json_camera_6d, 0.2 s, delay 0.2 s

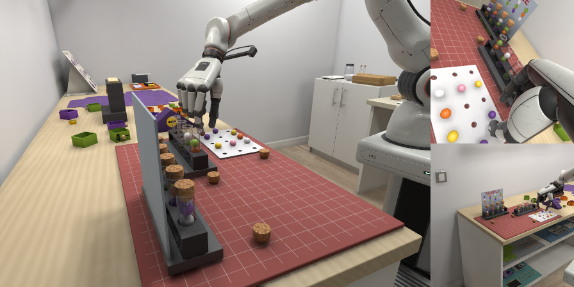R -26 -56 785, 1 95 33, -49 29 -82, 25, tips 21 34 177, 21 99 178, 9 61 105, -14 57 94, -30 56 85. Camera 277, -2 -94 -35
{"arm": {"position": [-0.026, -0.056, 0.785], "rotation": [0.873, 0.153, -0.463, -0.488, 0.289, -0.824], "gripper": 0.025, "thumb": [0.021, 0.034, 0.177], "index": [0.021, 0.099, 0.178], "middle": [0.009, 0.061, 0.105], "ring": [-0.014, 0.057, 0.094], "little": [-0.030, 0.056, 0.085]}}

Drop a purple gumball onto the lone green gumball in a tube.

{"arm": {"position": [-0.026, -0.037, 0.792], "rotation": [0.873, 0.153, -0.463, -0.488, 0.290, -0.824], "gripper": 0.013, "thumb": [0.022, 0.042, 0.177], "index": [0.022, 0.090, 0.178], "middle": [0.008, 0.062, 0.105], "ring": [-0.014, 0.057, 0.094], "little": [-0.030, 0.056, 0.085]}}
